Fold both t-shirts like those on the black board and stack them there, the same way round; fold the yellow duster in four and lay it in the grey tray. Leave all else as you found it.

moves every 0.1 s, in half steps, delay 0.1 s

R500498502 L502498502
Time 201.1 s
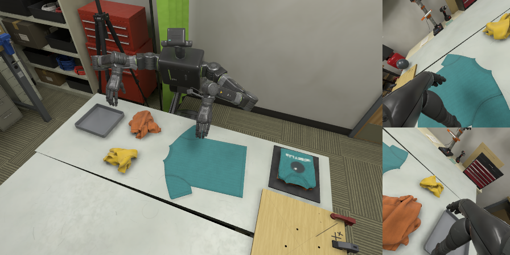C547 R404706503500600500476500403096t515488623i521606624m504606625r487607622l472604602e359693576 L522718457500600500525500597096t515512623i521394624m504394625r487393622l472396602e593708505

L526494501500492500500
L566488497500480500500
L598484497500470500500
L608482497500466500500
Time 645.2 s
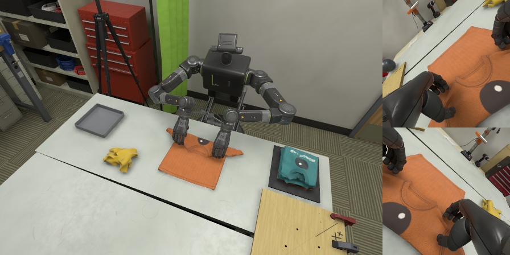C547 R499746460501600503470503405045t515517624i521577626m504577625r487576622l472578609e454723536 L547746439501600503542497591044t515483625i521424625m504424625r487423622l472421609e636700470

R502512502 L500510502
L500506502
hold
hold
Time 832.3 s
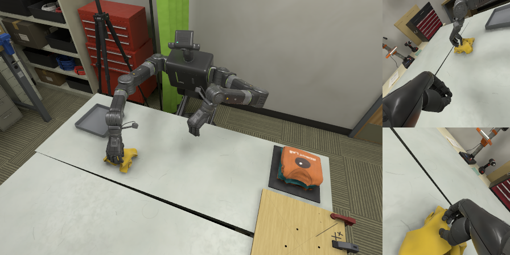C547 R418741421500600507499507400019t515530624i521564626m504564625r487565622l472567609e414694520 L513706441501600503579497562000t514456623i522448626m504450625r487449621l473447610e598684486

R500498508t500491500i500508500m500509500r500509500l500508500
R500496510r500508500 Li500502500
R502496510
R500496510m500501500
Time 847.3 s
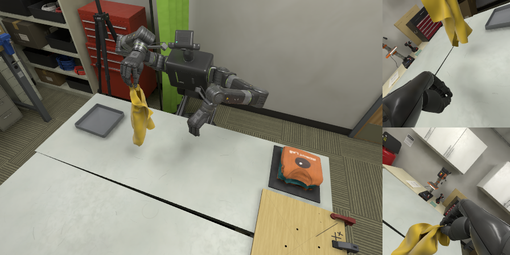C547 R447639444488588455478453415000t513538625i522547624m502548626r487547621l472549609e416646542 L513706441501600503579497562000t514456623i523448626m504450625r487449621l473447610e598684486

hold
hold
hold
L494490498507494512500
L488484491515488525500t500507502i500495502m500493501r499492502l498492501
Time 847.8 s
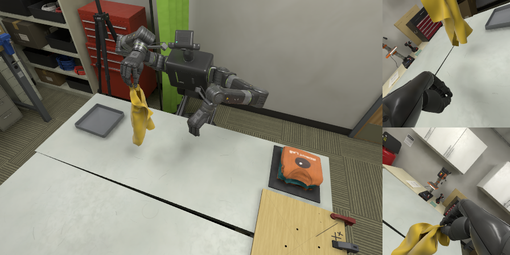C547 R447639444488588455478453415000t513538625i522547624m502548626r487547621l472549609e416646542 L513706441501600504579497562000t514456623i523448626m504450625r487449621l473447610e598684486

L487480487519484531500t500523502i500479502m499477503r499481502l498478502
L485480487519486531500t500530502i500468501m499471502r500471500l499474501
L485480487519486531500t500528500i500474499m501474500r501478499l502476498
L485480487520484533500i499486498m501486498l502486498
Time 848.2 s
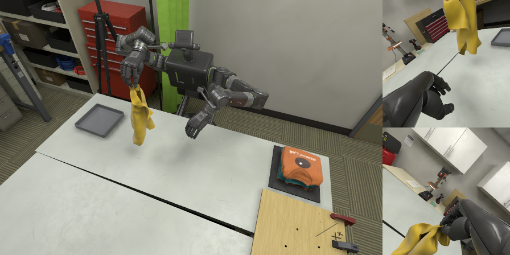C547 R448639444488588455478453415000t513538625i522547624m502548626r487547621l472549609e416646542 L510703439480597515572504569040t514480625i523424628m503426628r487425623l471424611e599687486

L487482489520484533500i499495498m501493498r500493499
L487480489518484533500t501502500i498499499l500497499
L485482489519484531500r500497500
L485482489519484531500e506512502
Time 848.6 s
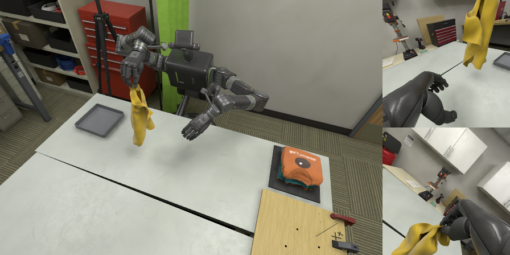C547 R448639444488588455478453415000t513538625i522547624m502548626r487547621l472549609e416646542 L506699437458587525563509577061t515491624i521416626m504416626r487415621l472414609e600690486

L485482489519486531500
L485482489518486533500
L484484491518486533500
L484484491520484533500
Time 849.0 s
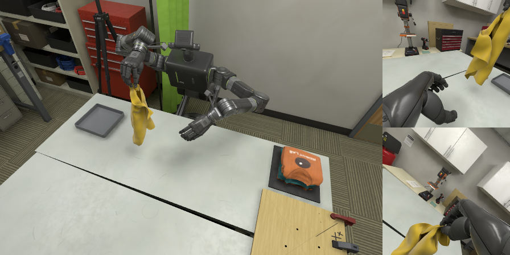C547 R447639444488588455478453415000t513538625i522547624m502548626r487547621l472549609e416646542 L502695434438572530553510584061t515491625i521416626m504415626r487415622l472413609e601693487

L482484491521484531500
L482484491519484531500
L482484491519484531500
L484484491518484533500
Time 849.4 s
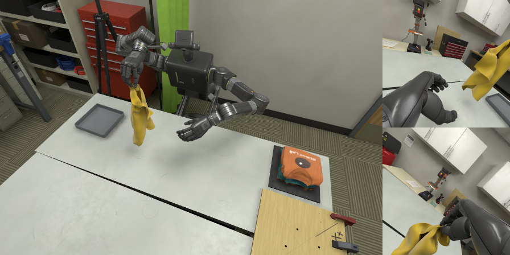C547 R447639444488588455478453415000t513538625i522547624m502548626r487547621l472549609e416646542 L499692432421553531542508591061t515491625i521416626m504415626r487415622l472413609e603697487

L482484491518486533500e504514502
Re502496502 L482484493518486533500
L482484493521484531500
L482484495519486529500
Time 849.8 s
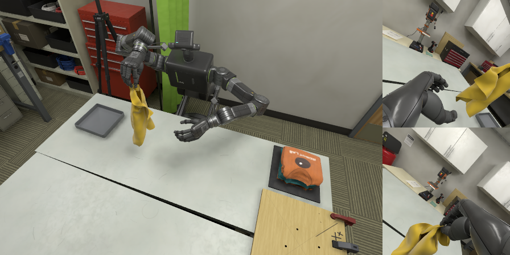C547 R447639444488588455478453414000t513538625i522547624m502548626r487547621l472549609e416646542 L495688430409530528531504595061t515491625i521416626m504415626r487415622l472413609e604700488

L488492497511490521500
hold
L498498502
hold
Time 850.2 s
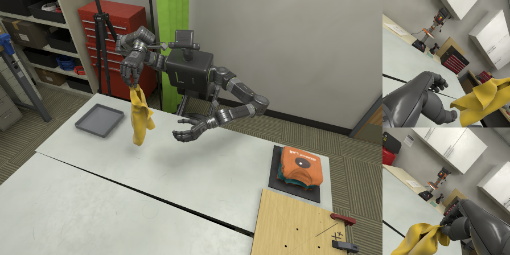C547 R447639444488588455478453415000t513538625i522547624m502548626r487547621l472549609e416645543 L493687429405517525525500597061t515491625i521416626m504415626r487415622l472413609e604701488

hold
hold
hold
hold
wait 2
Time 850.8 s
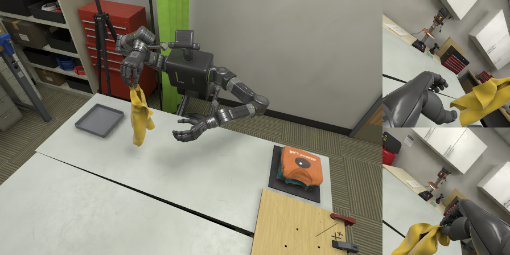C547 R447639444488588455478453415000t513538625i522547624m502548626r487547621l472549609e416645543 L493687429405517525525500597061t515491625i521416626m504415626r487415622l472413609e604701488

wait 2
R498498504500492498500 L496494502502504500500t500497500i500502500m500504500r500503500l500505500
R498498504500484498500 L494490502502506502500t500495500i500504500m500505500r500505500l500506500
R496498504500480500500 L494490504502506504500m500505500r500505500l500506500
R498498504500480500500 L494490504500506504500t500496500i500504500m500504500r500505500
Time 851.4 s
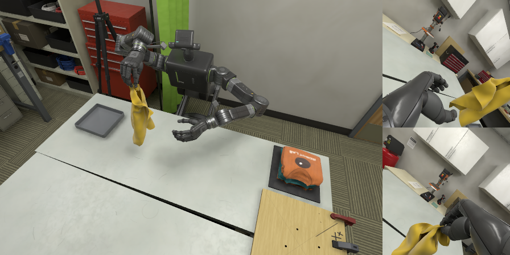C547 R448639444490588454482453413000t513538625i522546624m502548626r487547621l472549609e414646543 L493686429405517527527500596056t515489625i521418626m504418626r487418622l472417609e603701488

R498498504502480500500 L496488504502506504500t500499500i500501500m500501500r500503500
R500496504502480500500 L494490504502506502500t500492499i500505499m500503499
R496496504500480500500 L494488502502506502500t500499500i500502500m500501500
R496496504500480500500 L494490504500508502500t500495500i500504500m500503500
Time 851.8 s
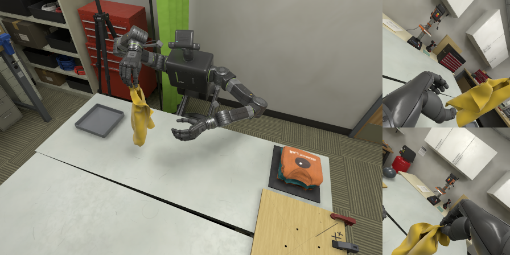C547 R448639444496589454494454411000t513538625i522546624m502548626r487547621l472549609e411649543 L492684429406514531531499595048t515485624i521421625m504422625r487422622l472420609e602703487

R496500504500480500500 L494490504500508504500t500502500i501500500m500499500
R498498504500480500500 L494490502502506504500
R498498504500480500500 L494490502502506504500m500499500
R498496506500480498500 L494488504502506504500i500499500
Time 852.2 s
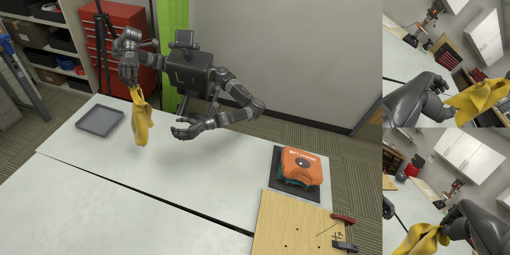C547 R448639444502589454506454411000t513538625i522546624m502548626r487547621l472549609e408651542 L491683429407512535536499593045t515483624i521424625m504423625r487422622l472420609e599705485

R498496506502480498500 L494490504500506504500
R496498504502480500500 L494488504500506504500
R498498502502478500500 L494490502502506502500
R498498504500480500500 L496490502502506502500
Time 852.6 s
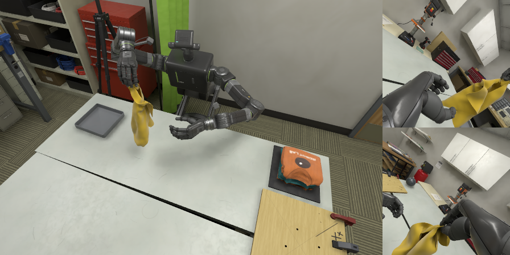C547 R447638445509589456518455412000t512538625i522546624m502548626r487547621l472549609e407654541 L490681429408509539539500592046t515484624i521423625m504423625r487422622l472420609e597706484

R498498504500480500500 L494488504502506504500
R498498504500480500500 L494490504500508504500
R498498504502480500500 L494490504502508504500
R498498504502480500500e508504492 L496490502500506502500
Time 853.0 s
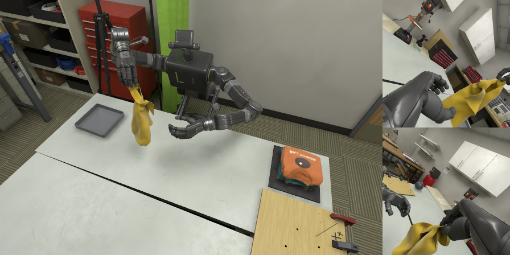C547 R448638445514590458530456416000t512538625i522546624m502548626r487547621l472549609e407656539 L489680430410507543544499590046t515484624i521423625m504423625r487422622l472420609e594707483

R498498504500480500500 L494490504502506502500
R498496504500480500500 L494490504502506504500
R500498504500480500500 L494488504502506504500
R500498504502480500500 L494490502500506504500
